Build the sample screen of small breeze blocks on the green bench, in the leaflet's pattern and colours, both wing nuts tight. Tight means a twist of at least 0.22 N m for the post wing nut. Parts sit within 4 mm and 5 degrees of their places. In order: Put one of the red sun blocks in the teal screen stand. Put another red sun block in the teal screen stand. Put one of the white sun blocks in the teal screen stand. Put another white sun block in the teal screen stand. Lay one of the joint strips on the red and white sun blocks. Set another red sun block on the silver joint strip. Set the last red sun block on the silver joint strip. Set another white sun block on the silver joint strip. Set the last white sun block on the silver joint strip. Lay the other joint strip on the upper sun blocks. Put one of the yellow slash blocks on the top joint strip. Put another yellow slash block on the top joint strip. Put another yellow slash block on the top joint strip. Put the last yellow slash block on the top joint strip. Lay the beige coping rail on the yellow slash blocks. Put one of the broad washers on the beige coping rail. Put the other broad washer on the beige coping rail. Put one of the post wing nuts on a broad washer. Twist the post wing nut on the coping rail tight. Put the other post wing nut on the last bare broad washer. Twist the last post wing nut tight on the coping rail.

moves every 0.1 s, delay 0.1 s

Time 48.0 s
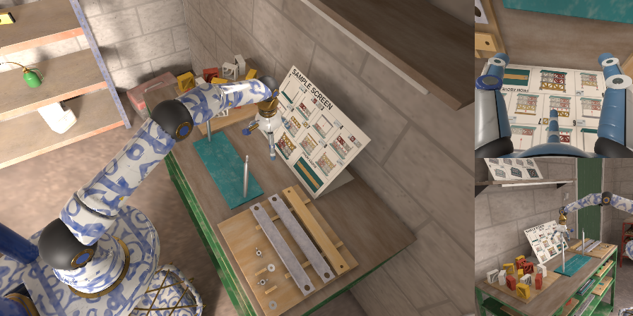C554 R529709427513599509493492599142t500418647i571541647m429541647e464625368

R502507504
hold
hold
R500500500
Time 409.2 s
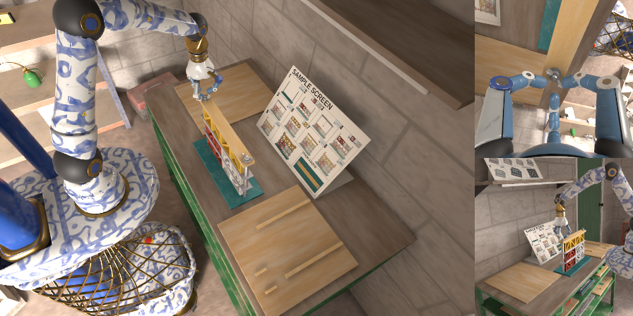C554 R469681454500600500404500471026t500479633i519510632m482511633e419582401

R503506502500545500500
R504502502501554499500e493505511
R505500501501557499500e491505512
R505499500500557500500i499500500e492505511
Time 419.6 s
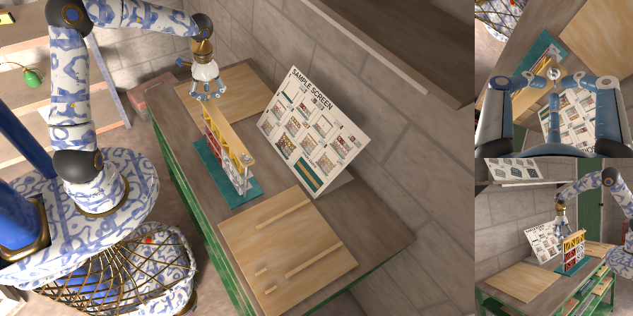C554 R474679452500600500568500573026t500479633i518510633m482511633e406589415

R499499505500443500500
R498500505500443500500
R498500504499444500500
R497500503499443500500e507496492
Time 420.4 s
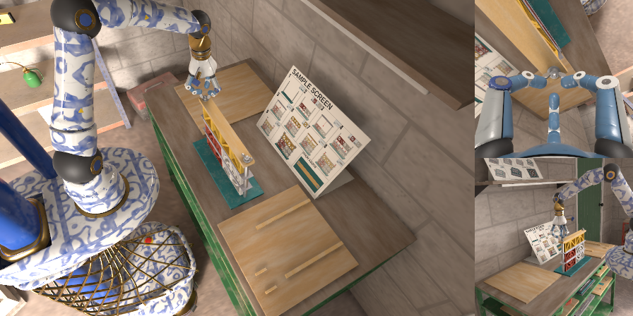C554 R471679455500600500415500553026t500479632i518510633m482511633e415584406

R495500499499444500500
R496504498499450500500
R497508498500463500500
R500510499500494500500
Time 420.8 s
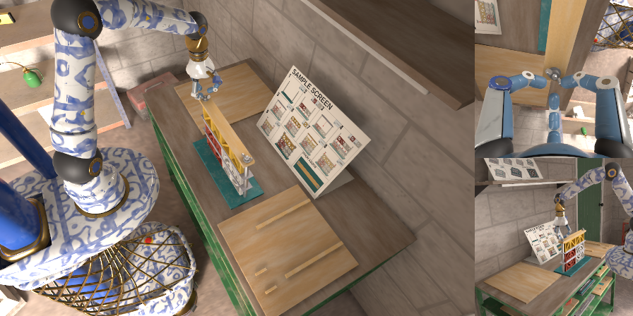C554 R469680454500600500403500477026t500479632i518510633m482511633e417583402

R502509501500526500500
R503506502501545500500e495506512
R504502502501554500500e492506513
R505499501501557500500e492505511
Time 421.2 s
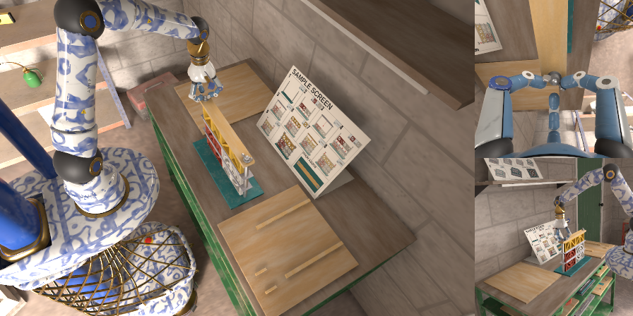C554 R470683454500600500402500519026t500479632i519510633m482511633e417584405

R505500500500558500500
R505500499500558499500i499501499
R504500497500557499500i498501499
R503500497501557500500e490505511
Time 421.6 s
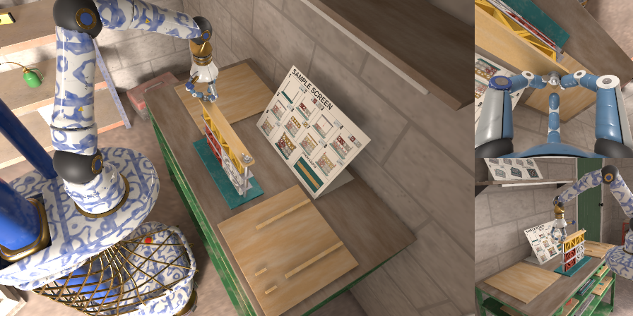C554 R472683454500600500453500588026t500479633i520510633m482511633e414587409

R503500496501557500500i498501499
R502499496500557500500i498501499
R501500495500557500500
R499500495500558499500i498501499e487508511
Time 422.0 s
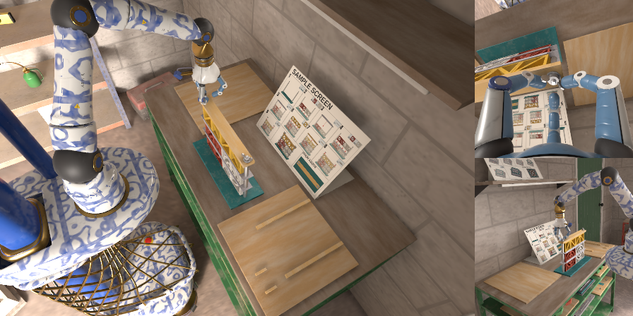C554 R474683452500600500537500593026t500479633i519511633m482511633e410589413

R498499495500558499500e485509512
R497499496500557500500e486509512
R497500497501555500500e486510512
R497500498501550499500i499499500
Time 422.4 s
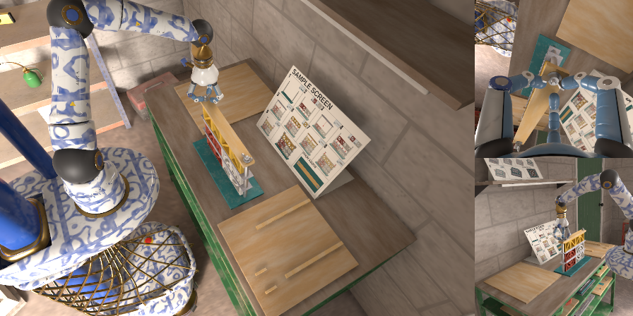C554 R473683450500600500595500531026t500479633i518512632m482511633e404592418

R497499498500541500500
R498500499500523500500
R499500500500508500500i499499500
hold
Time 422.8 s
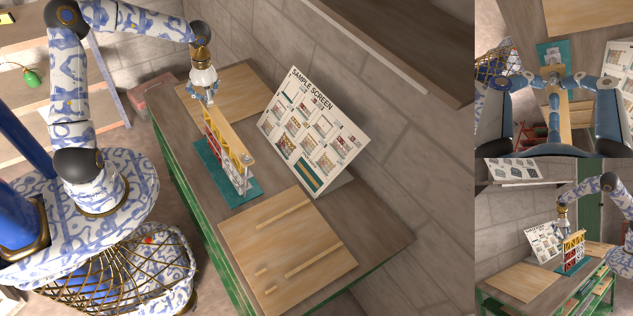C554 R472684450500600501598500481026t500479633i518511632m482511633e400595421

hold
R502497501499482500500
R503493502499464500500e508492492
R503491503500453501500i500499500e510490489
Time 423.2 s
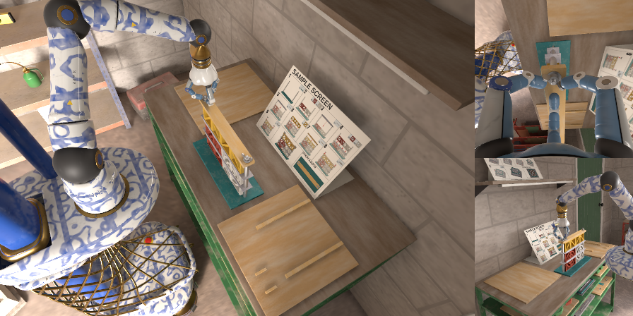C554 R472683450500600500600500500025t500479633i517511633m482511633e401594421

R503492503500446501500i501500500e512489487
R503494504499443500500
R502495505499443500500
R500497505500443500500
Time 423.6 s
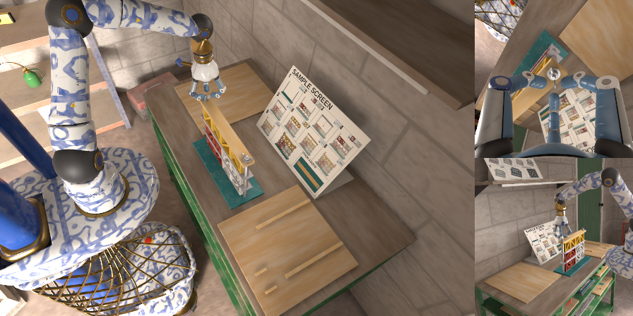C554 R473680452500600500568500573026t500479632i518510633m482511633e406590415

R499499504500443501500e510494490
R499499504499443501500e508496493
R498500505499443500500e509495492
R497500504500443500500e508495490
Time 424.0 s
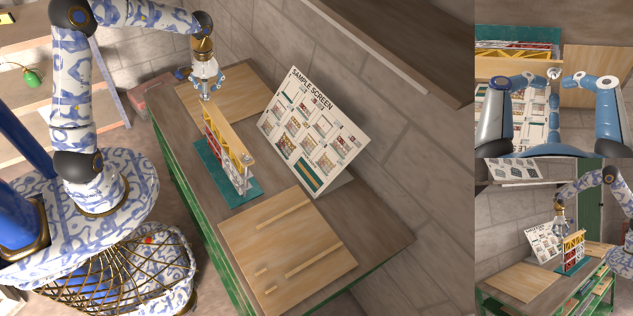C554 R473679454500600500487500599026t500479632i518510633m482511633e410587411

R496500502500443501500e507495490
R495499501500443501500e507495490
R495500501500443500500
R495500500500443500500
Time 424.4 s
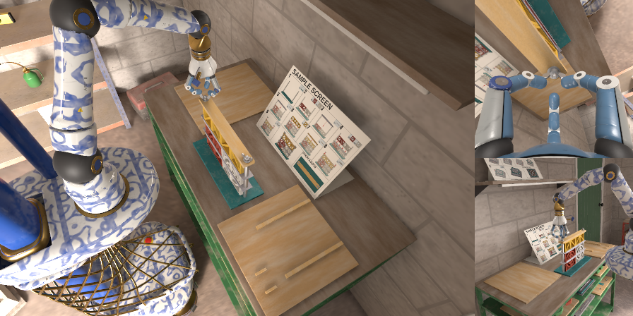C554 R471679455500600500415500553026t500479632i518510633m482511633e414585407

R495500498499444500500
R496504498499451500500
R497509498500463501500e504500498
R500510500500494500500
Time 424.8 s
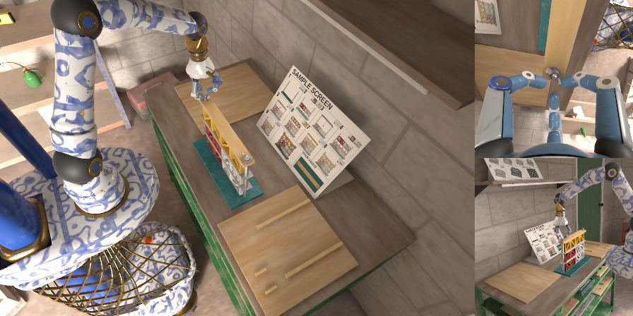C554 R469680454500600500403500477026t500479632i518510633m482511633e417583402

R502509501500526500500
R503506501501546500500
R504502502501554499500e493505511
R505500501500557499500e491506512
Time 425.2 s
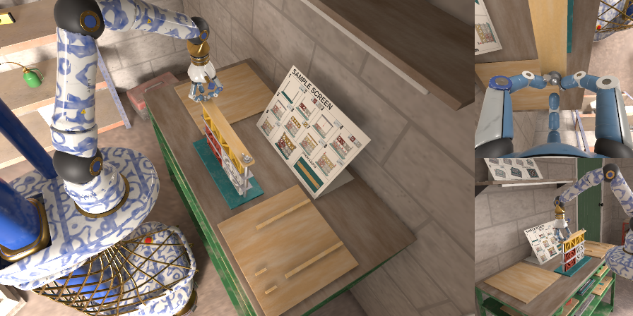C554 R470684454500600500402500520026t500479632i519510633m482511633e417584405

R505499500500557500500e492506512
R505499498501557500500i498501500e492505511
R504500497501558499500
R503500497500558500500i497501499
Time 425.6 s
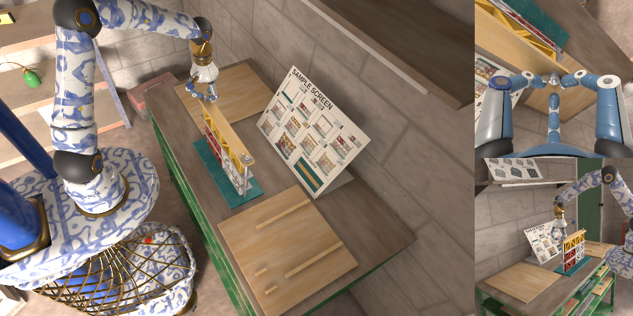C554 R473684454500600501452500588027t500479633i520510633m482511633e413587410

R502500496500558500500i496501499
R501500496500557499500e488507511
R500499495500557499500e487508512
R499499496501558500500e487507511
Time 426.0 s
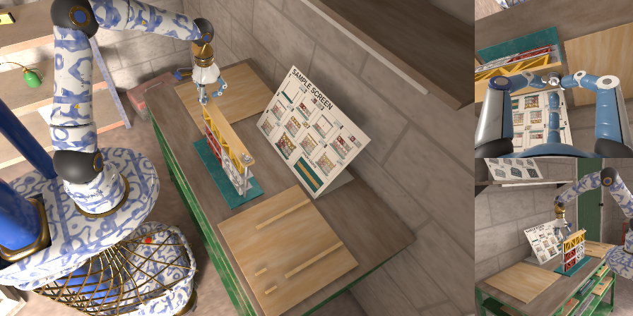C554 R474684452500600500537500593026t500479633i519510633m482511633e409589414

R499500496501558500500i497501499e487508511
R497500496500557499500e486509511
R496499497500556499500e485510511
R496499498500550500500i497500498e487510511
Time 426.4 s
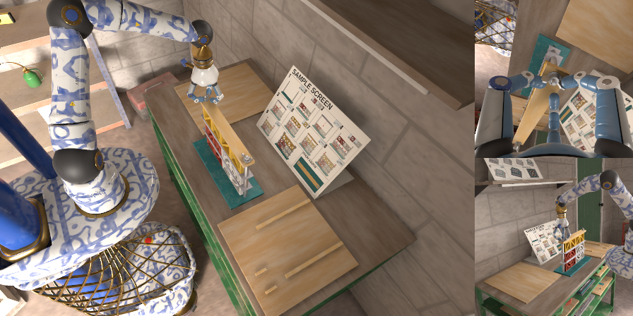C554 R473684450500600500595500531026t500479633i518511633m482511633e404593419

R497499499500538500500e491508509
R500496501500507500500
R502493502500475500500
R503492503500455500500
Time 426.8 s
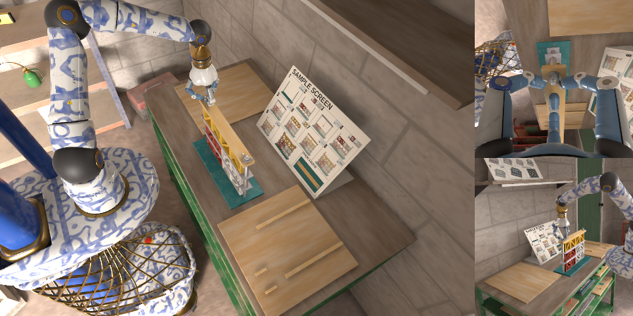C554 R472683450500600500600500499026t500479633i517511632m482511633e400595422

R503492503499445500500i501499501e512489487
R503493504499443500500e512491489
R502495505499443501500i502500501e513492489
R501497505499443501500e512493489
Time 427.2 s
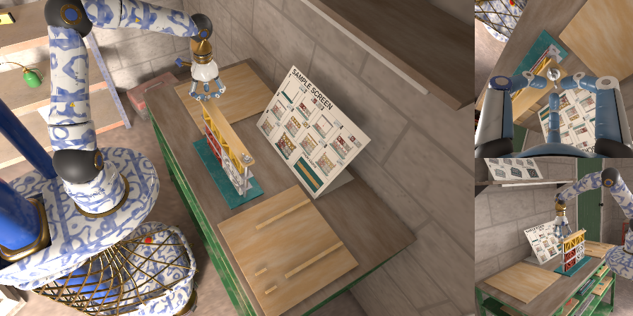C554 R473680452500600500569500573025t500479632i517510632m482511633e405590416

R500499504500442501500i501500500e511493489
R498499504500443500500e510493490
R498499504500443500500e509494490
R497500504500442500500e509495490
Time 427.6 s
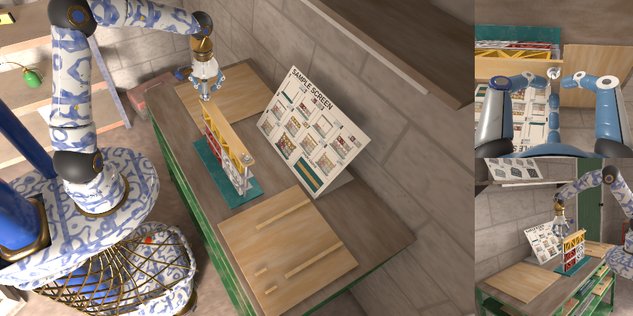C554 R473679454500600500487500599026t500479632i518510632m482511633e410587411

R496500503499443500500e508495490
R495500501499444500500e507495490
R495500500500443501500e507495490
R495499500500443501500e506495490
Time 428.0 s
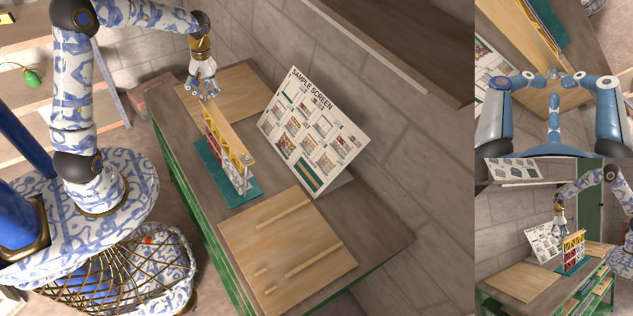C554 R471679455500600500415500553026t500479632i518510632m482511633e414585407

R495500499499444500500
R496505498500450500500
R498508497500460500500
R499505498500477500500
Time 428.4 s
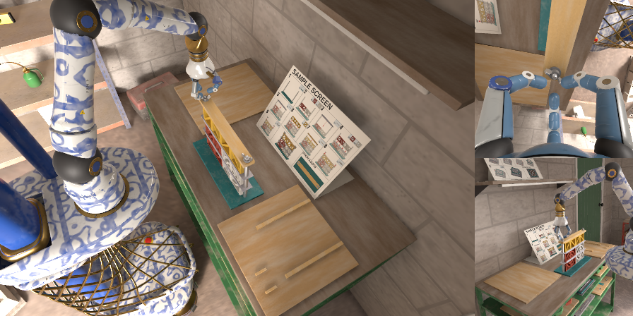C554 R469680454500600500403500477026t500479632i518510632m482511633e417583403

R499501499500492500500
hold
R500500500
R500501500500503500500
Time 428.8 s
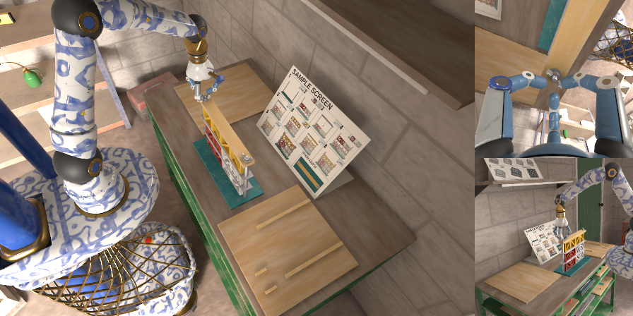C554 R469681454501600500407501463026t500479632i518510632m482511633e418583402

R501504501500510500500
R501507501500519500500
R502506501500526500500e496504509
R502502501500530500500e495504509
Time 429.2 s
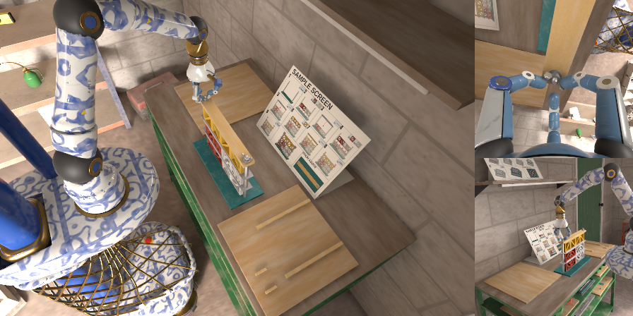C554 R469683454500600500401500483026t500479632i518510632m482511633e418584403

R502500502501532500500
R503500501501533500500
R503500500500532500500
R503500500500532500500i497501500
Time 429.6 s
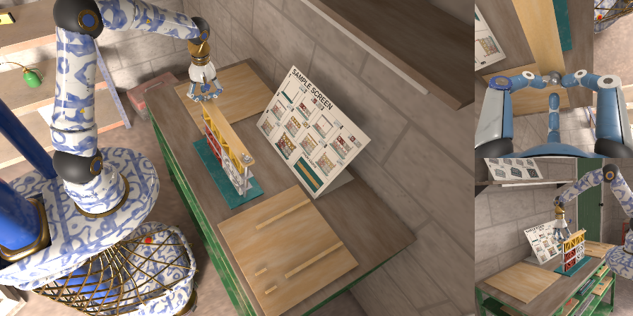C554 R471684455500600501405500532027t500479632i521510633m482511633e416585406

R503500499500532500500i496501500e494504508
R502500499500533500500
R502500499500533499500i495501499
R502500498500533499500t500499501
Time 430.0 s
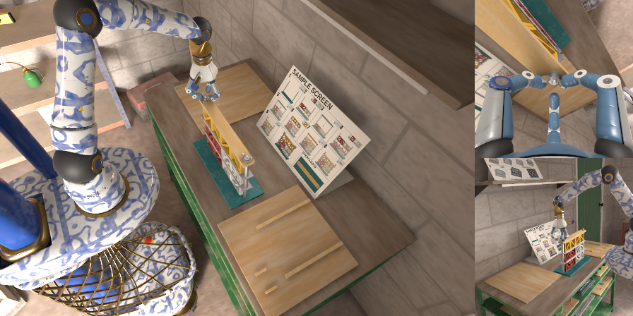C554 R472684455500600500432500573027t500479633i521510633m482511633e414587409

R502500498500533500500i494502499
R501500499500532500500t500499500i494502498
R501500498500532499500e493504507
R501500498501533499500i494502498
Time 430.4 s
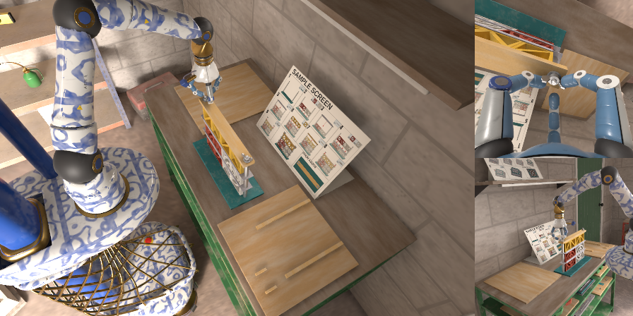C554 R473684454500600500475500597027t500479633i520510633m482511633e412588411

R501500498501533500500
R501500498500531500500e494504507
R500499499500523500500i494502498
R500499499500515500500
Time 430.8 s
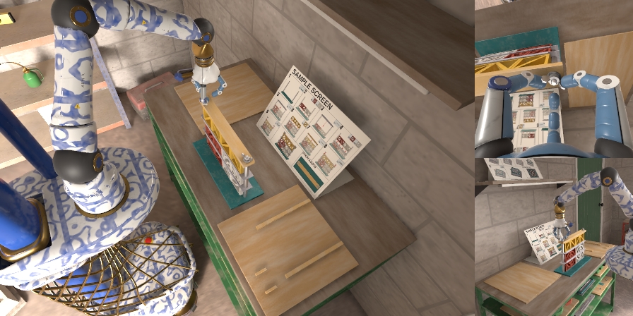C554 R474684453500600500521500598027t500479633i519510633m482511633e410589414

R500500499500512500500
R499500501500497500500
Ri490503497
Ri490503497
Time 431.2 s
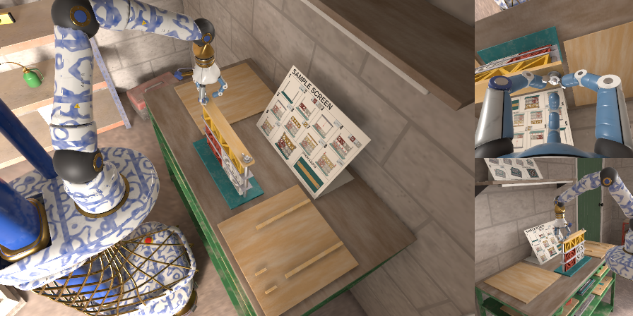C554 R474684453499600500526500597027t500479632i521510633m482511633e409589414

Rt500500501
hold
Ri490503497
R499500501500503499500
R499500502500504499500i490502496
R498500502500504500500t500499500i489502496
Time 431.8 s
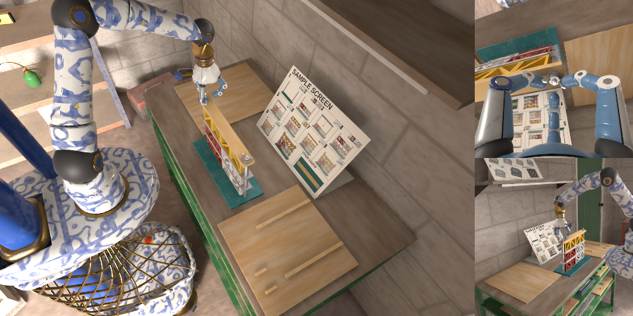C554 R474684452500600500527500596027t500479633i520511633m482511633e409589414

R498500501500504500500
hold
Ri488502495
R498500502t500499500i487502495
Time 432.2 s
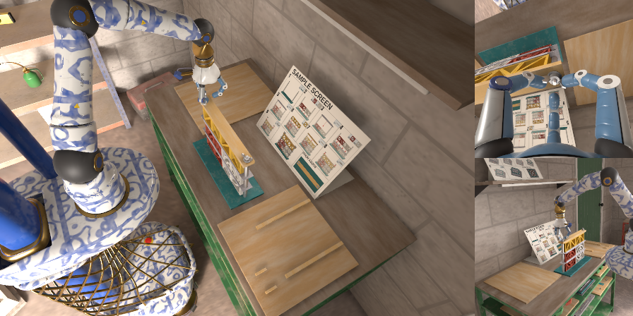C554 R474684452500600500530500596027t500479633i521510633m482511633e409589414

hold
R498499502500498500500t500495500i490505495m496502500
R498497503499486500500t500488500i495508495m491504500
R497492504499475500500t500482503i501512501m487507504
R497480503500470500500t500476509i508514509m486508510e500492489
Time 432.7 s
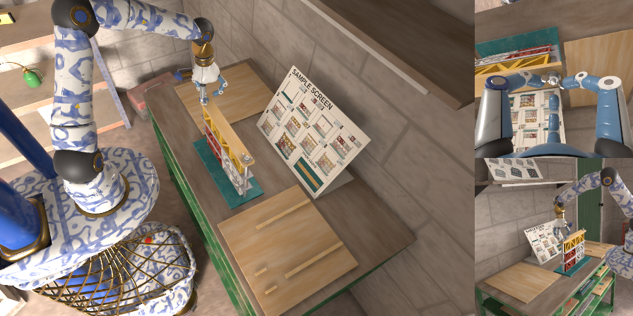C554 R473683453500600500514500599036t500473633i518515631m477513633e410589414

R497475496501473499500t500474512i517508514m485509512
R495485479501485498500t500483510i524506512m485509509
R491497461502496496500t500491505i524505507m484509505
R488503447503502495500m489506502
